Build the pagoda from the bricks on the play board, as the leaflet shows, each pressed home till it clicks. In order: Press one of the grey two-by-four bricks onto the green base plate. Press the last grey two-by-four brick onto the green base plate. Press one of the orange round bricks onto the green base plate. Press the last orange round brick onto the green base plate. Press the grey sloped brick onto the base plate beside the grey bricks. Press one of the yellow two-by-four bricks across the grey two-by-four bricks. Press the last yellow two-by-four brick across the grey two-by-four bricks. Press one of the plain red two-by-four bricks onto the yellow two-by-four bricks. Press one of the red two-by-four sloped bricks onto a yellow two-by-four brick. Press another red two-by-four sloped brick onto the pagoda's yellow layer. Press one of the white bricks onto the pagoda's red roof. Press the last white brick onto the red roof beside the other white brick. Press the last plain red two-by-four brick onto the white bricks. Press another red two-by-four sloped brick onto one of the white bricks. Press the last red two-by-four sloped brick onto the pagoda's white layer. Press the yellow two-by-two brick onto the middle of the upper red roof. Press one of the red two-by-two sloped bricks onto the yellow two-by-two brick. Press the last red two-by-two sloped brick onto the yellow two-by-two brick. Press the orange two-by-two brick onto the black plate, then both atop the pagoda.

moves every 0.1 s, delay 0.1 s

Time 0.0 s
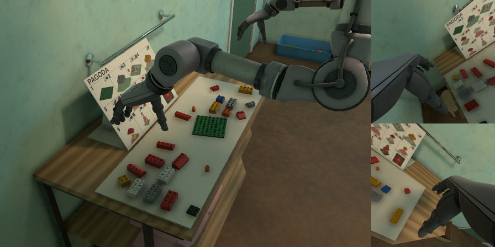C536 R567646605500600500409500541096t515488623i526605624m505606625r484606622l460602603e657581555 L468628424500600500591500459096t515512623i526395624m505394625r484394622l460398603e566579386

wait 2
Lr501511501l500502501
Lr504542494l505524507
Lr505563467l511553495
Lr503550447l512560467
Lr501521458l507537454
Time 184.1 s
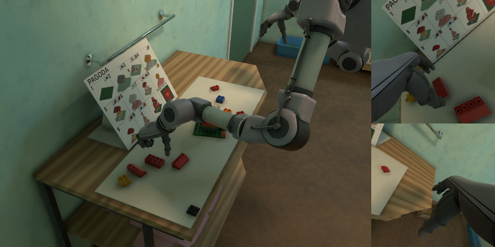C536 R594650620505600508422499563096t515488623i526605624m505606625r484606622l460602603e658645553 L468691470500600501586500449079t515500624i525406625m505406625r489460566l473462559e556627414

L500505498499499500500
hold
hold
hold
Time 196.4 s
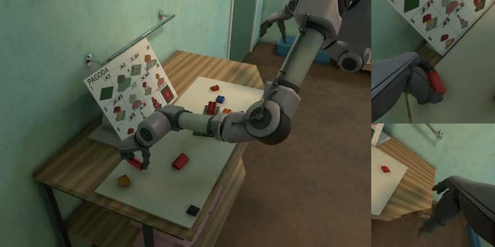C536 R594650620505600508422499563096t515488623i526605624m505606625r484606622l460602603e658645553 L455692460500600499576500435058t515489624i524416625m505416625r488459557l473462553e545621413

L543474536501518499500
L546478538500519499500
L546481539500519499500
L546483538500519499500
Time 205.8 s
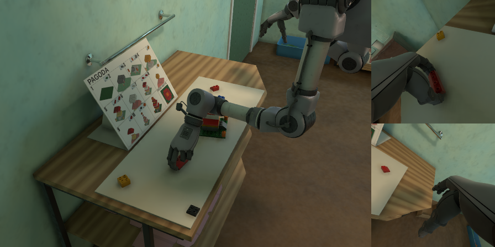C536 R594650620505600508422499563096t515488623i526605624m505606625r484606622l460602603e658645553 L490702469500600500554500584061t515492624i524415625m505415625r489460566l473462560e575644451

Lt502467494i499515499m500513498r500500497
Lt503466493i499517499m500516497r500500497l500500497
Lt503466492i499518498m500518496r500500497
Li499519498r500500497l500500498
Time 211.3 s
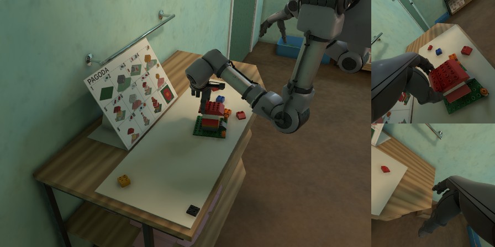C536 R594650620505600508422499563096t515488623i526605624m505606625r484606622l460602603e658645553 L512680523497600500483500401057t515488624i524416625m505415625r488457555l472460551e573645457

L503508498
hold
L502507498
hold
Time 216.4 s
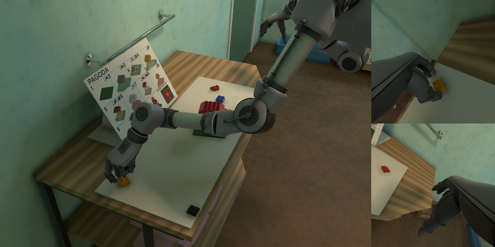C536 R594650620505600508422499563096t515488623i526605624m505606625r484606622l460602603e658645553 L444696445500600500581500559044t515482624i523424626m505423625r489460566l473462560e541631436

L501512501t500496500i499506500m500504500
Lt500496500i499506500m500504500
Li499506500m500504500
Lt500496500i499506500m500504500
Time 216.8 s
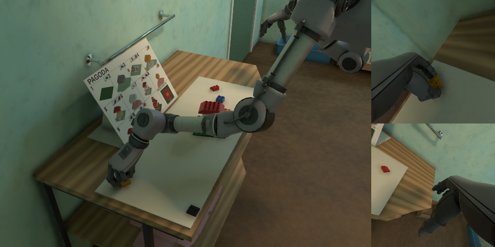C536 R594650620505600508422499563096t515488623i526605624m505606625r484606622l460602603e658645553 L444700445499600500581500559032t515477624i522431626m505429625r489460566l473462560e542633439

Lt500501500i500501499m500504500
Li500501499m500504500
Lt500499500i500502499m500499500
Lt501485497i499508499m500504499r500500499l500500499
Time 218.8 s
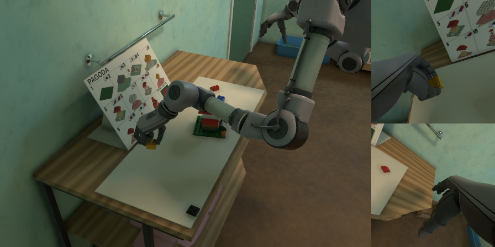C536 R594650620506600508422499563096t515488623i526605624m505606625r484606622l460602603e658645553 L468678470500600500599500488026t515474624i522434626m505433625r488458556l472461551e557629417

L542487542501536499500
L542487543501537499500
L541487543501537499500
L541488543501538499500
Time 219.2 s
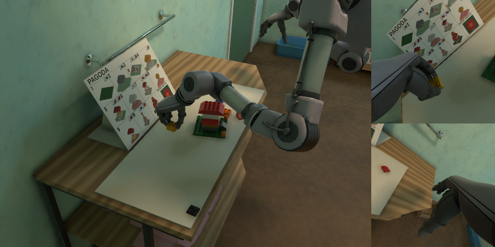C536 R594650620506600508422499563096t515488623i526605624m505606625r484606622l460602603e658645553 L485673487500600499580500441026t515474624i522434626m505433625r488458556l472461551e563630416

L542488544501538499500
L542488543500537499500
L542489544500538499500
L542492544500538499500
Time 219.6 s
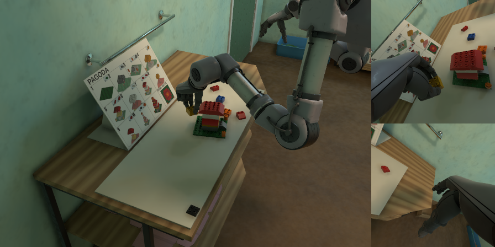C536 R594650620506600508422499563096t515488623i526605624m505606625r484606622l460602603e657645553 L503668504500600499539499408026t515474624i522434626m505433625r488458556l472461551e568637427

L537499539500533498500
L532504534501529498500
L523508525501521499500
L516508517500514500500
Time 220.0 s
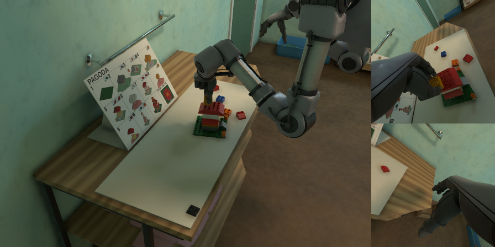C536 R594650621506599508422499563096t515488623i526605624m505606625r484606622l460602603e657645553 L517668519500600499495499400026t515474624i522434626m505433625r488458556l472461551e575644451

L509506509500507499500
L503502504500503499500
hold
hold
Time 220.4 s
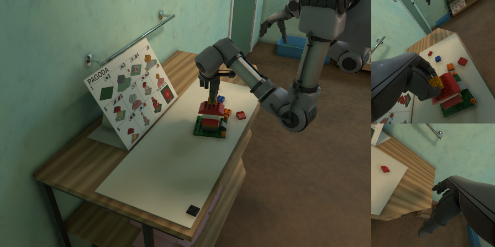C536 R594650620506600508422499563096t515488623i526605624m505606625r484606622l460602603e658645553 L520670522501600499486499401026t515474624i522434626m505433625r488458556l472461551e578645459

hold
Lt505468488i498520493r500499500l500499500
hold
hold
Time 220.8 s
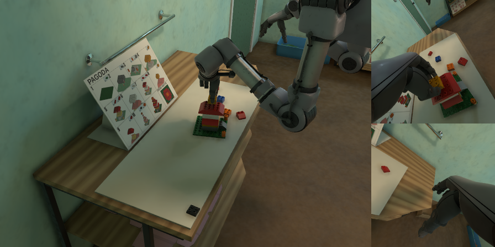C536 R594650620505600508422499563096t515488623i526605624m505606625r484606622l460602603e658645553 L520670522501600499486499401026t515475624i522434626m505434625r488458556l472460551e578645459

L499503499501499499500
L499506499503499498500
L499508499502499498500
L500507500
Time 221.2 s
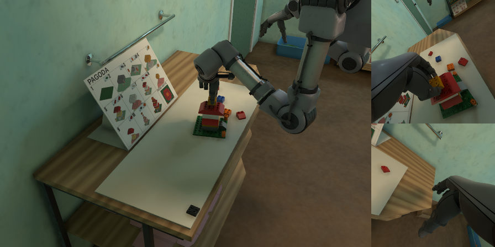C536 R594650620505600508422499563096t515488623i526605624m505606625r484606622l460602603e658645553 L520671522503600501487501401026t515475624i522434626m505434625r488457556l472460551e577645457

L500505501
L500504500
L500503499
L500502500
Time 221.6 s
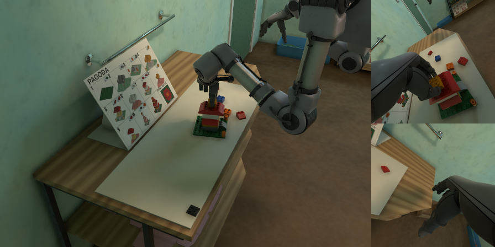C536 R594650620505600508422499563096t515488623i526605624m505606625r484606622l460602603e658645553 L520673522503600501487502401026t515475624i522434626m505434625r488457556l472460551e577645456

hold
hold
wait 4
L500500500
L500499500500501499500
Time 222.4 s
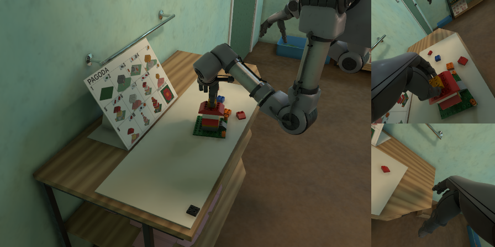C536 R594650620505600508422499563096t515488623i526605624m505606625r484606622l460602603e658645553 L520674522503600501487502401026t515475624i522435626m505434625r488457556l472460551e578645456

L500500501500502499500
L500501501499502499500
L500502500
hold
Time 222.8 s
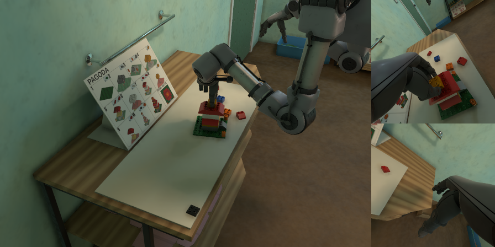C536 R594650620505600508422499563096t515488623i526605624m505606625r484606622l460602603e658645553 L520674522504600501485501401026t515475624i522434626m505434625r488457556l472460551e577645456

hold
hold
Lm500513495
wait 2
L501503500
L501505499
L501506499
L501507499
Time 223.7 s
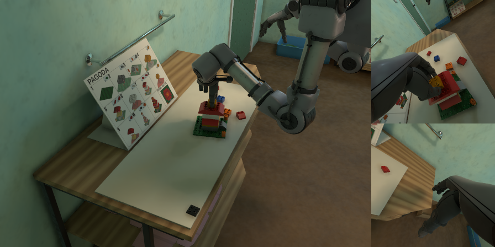C536 R594650620505600508422499563096t515488623i526605624m505606625r484606622l460602603e658645553 L520674522504600501485501401026t515475624i522434626m505434625r488457556l472460551e577645456

L501507498
L502507498
hold
hold
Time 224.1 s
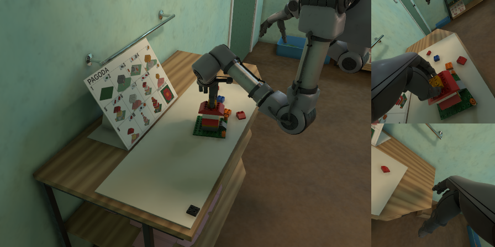C536 R594650621505600508422499563096t515488623i526605624m505606625r484606622l460602603e658645553 L520675522504600501485501401025t515474624i522434626m505434625r488457556l472460551e577645456

hold
L501505499t501483496i499511497m500507498
L501503499t501500500i500501500m500501500
L500502499500500500500t500501500i500499500m500499500
L500501499
L500500499t500500499i500499500m500499500
Li500499500m500499500
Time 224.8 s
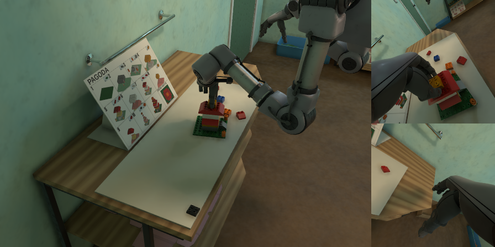C536 R594650620506600508422499563096t515488623i526605624m505606625r484606622l460602603e658645553 L520675522504600501485502401030t516477625i522432626m505432625r488457556l472460551e577645456

L500497500t500504500i500495500m500495500
L500493500t500507500i501491499m500491500r500502505l500501504
L499489500t500509500i501490499m500489500r500503506
L499486500i501492499m500492500r500502507l500501504
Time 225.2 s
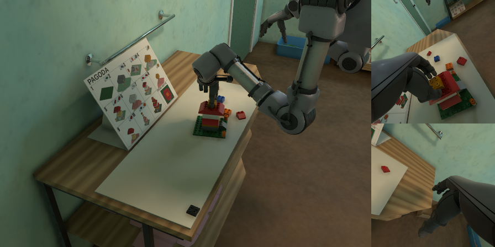C536 R594650620505600508422499563096t515488623i526605624m505606625r484606622l460602603e658645553 L520673522504600501485501401042t515482624i523426625m505425625r488459559l472461553e576645456

L500484500i500496500m500497500r500501505l500501504
L500484500r500500504l500501504
L500490500l500501503
L500496500
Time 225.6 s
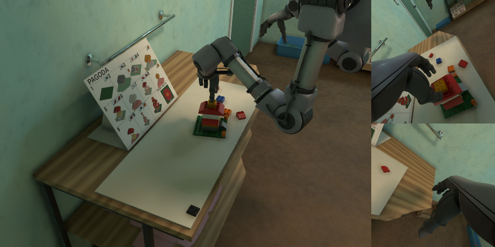C536 R594650620505600508422499563096t515488623i526605624m505606625r484606622l460602603e658645553 L520667522504600501485501401052t515487624i524420625m505420625r489460565l473462558e575645456

hold
hold
B500498500
B501492500
B501483500
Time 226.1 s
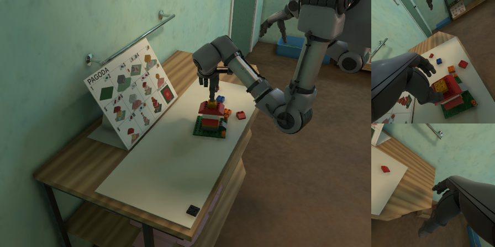C536 R594650620505600508422499563096t515488623i526605624m505606625r484606622l460602603e658645554 L520666522504600501485501401052t515487624i524420625m505420625r489460566l473462559e574645457

B502472500
B503463500
B504455500
B504448499
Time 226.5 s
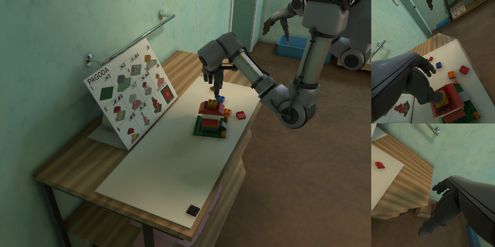C536 R600650629506600508422499563096t515488623i526605624m505606625r484606622l460602603e664645562 L526666530504600501485501401052t515487624i524420625m505420625r489460566l473462559e580645465

B504441499
B505437500
B506432500
B506430500
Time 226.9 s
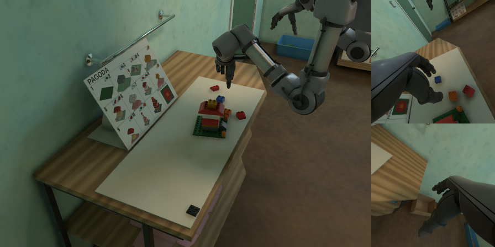C536 R614650648506600508422499563096t515488623i526605624m505606625r484606622l460602603e677645581 L540666550504600501485501401052t515487624i524420625m505420625r489460566l473462559e594645484

B505427499
B505428500
B505428500
B506432500
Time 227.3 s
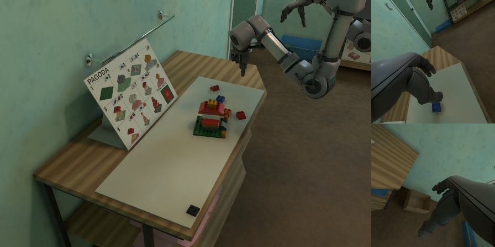C536 R631650673506600508422499563096t515488623i526605624m505606625r484606622l460602603e695645606 L557666575504600501485501401052t515487624i524420625m505420625r489460566l473462559e611645509

B505435499
B505438499
B504445500
B504452500
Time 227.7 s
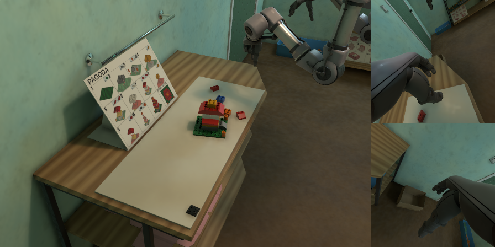C536 R648649696506600508422499563096t515488623i526605624m505606625r484606622l460602603e711645628 L573666598504600501485502401052t515487624i524420625m505420625r489460566l473462559e627645532

B503460500
B502469500
B502477500
B501486500
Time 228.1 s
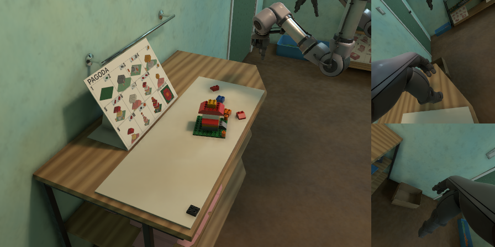C536 R658649710506600508422499563096t515488623i526605624m505606625r484606622l460602603e721645643 L583666613504600501485501401052t515487624i524420625m505420625r489460566l473462559e637645546

hold
hold
hold
hold
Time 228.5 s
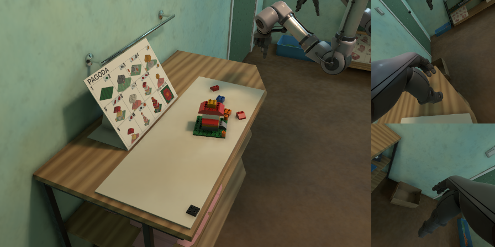C536 R660650713505600508422499563096t515488623i526605624m505606625r484606622l460602603e723645646 L585666615504600501485501401052t515487624i524420625m505420625r489460566l473462559e639645549

hold
hold
hold
L493500498500492500500
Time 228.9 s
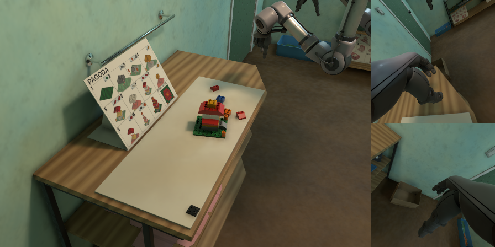C536 R660650713506600508422499563096t515488623i526605624m505606625r484606622l460602603e723645645 L585666615504600501485501401052t515487624i524420625m505420625r489460566l473462559e639645549

L484501495500482500500
L474505492500471501500
L467510490499463501500
L465512489499459501500
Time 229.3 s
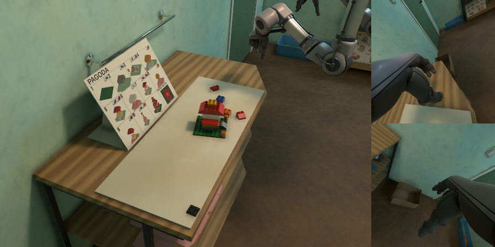C536 R659650713505600508422499563096t515488623i526605624m505606625r484606622l460602603e723645646 L579667613504600502508501400052t515487624i524420625m505420625r489460566l473462559e639644545

L463512489500458501500
L463513489499458502500
L462513489499458502500
L463513489499457501500
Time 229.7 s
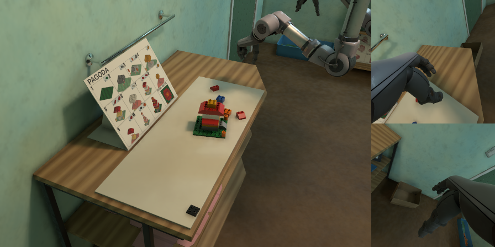C536 R660650713505600508422499563096t515488623i526605624m505606625r484606622l460602603e723645646 L564672609502600502562500421052t515487624i524420625m505420625r489460566l473462559e642645546

L463514489499457501500
L463514490498458501500
L463515490498459501500
L462518490498458501500
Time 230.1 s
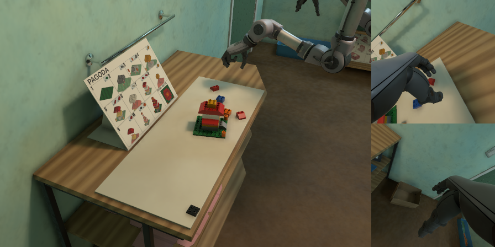C536 R660650713506600508422499563096t515488623i526605624m505606625r484606622l460602603e723645645 L549678604501600502595499470052t515487624i524420625m505420625r489460566l473462559e640645554

L464520490498459501500
L467523491498462501500
L472524492499468501500
L481523494499479500500
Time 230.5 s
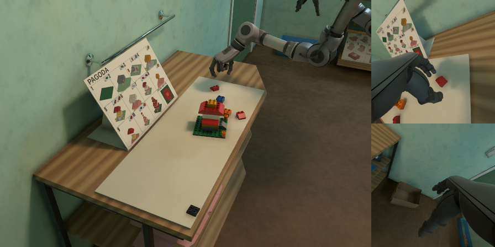C536 R660650713506600508422499563096t515488623i526605624m505606625r484606622l460602603e723645645 L534686600500600501596499527052t515487624i524420625m505420625r489460566l473462559e628643564

L490520497499488500500
L496512499
hold
hold
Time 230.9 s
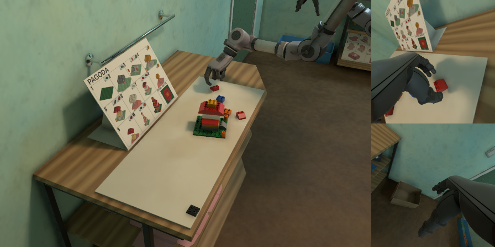C536 R660650713506600508422499563096t515488623i526605624m505606625r484606622l460602603e723645645 L528694598500600500588500547052t515487624i524420625m505420625r489460566l473462559e621640569

hold
hold
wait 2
L500512499t500496500i500503500m500503500
L500522499500499500500t500495500i500505500m500505500
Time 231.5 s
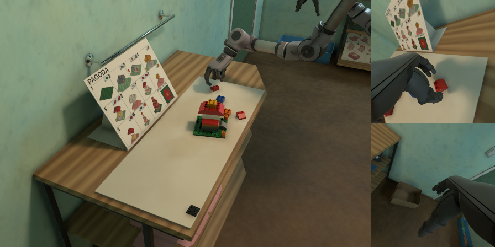C536 R660650713506600508422499563096t515488623i526605624m505606625r484606622l460602603e723645646 L528694598500600500588500547052t515487624i523420625m505420625r489460566l473462559e621640569

L500520499m500505500
L499511501t500496500i500505500m500505500
L499505501i500505500m500505500
Lt500497500i500505500m500505500
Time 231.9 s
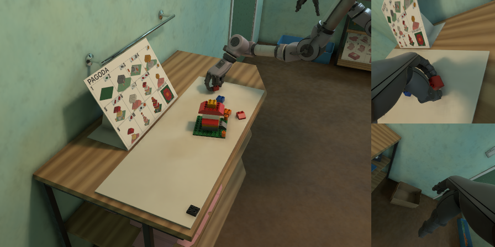C536 R660650713506600508422499563096t515488623i526605624m505606625r484606622l460602603e723645646 L528701598500600500588500548040t515481624i523426625m505426625r489460566l473462559e620640569

Lt500497500i500505500m500505500
Lt500497500i500505500m500505500
Lt499497500i500505500m500505500
Lt499497500i500505500m500505500
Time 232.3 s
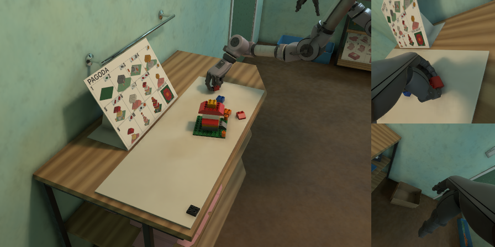C536 R660650713506600508422499563096t515488623i526605624m505606625r484606622l460602603e723645646 L528702598500600500588500548031t515478624i522432625m505433625r489460566l473462559e620640570

Lt500501500i500502500m500501500
Lt501489498i500505499m500505498r500500499l500500499
Lt503476494i499510497m500510496r500500497l500500497
Lt503467489i499515495m500514494
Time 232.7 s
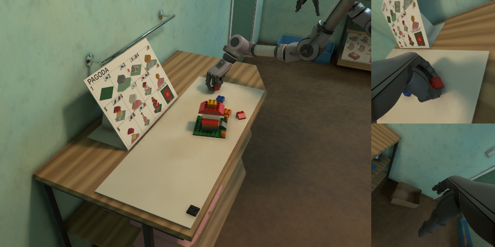C536 R660650713506600508422499563096t515488623i526605624m505606625r484606622l460602603e723645646 L528702598500600500588500548028t515477624i522435625m505435625r489460565l473462559e620640570

Lr500500497l500500498
L500498500t503468489i499517494m500517493r500500497l500500498
L500495500l500500498
L500485499r500500497l500500498
